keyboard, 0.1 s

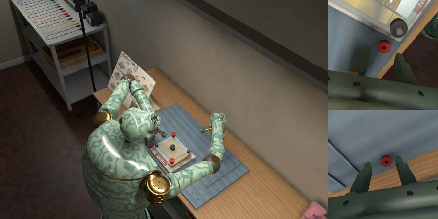R 345 1413 1126, 9 99 7, -36 -3 93, 48. L -56 1431 1133, -10 99 9, -63 1 -78, 48. Base. Camera 2354, 2 71 70, 100 -2 0

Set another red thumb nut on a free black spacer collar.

R> d6 f5 w3 q4
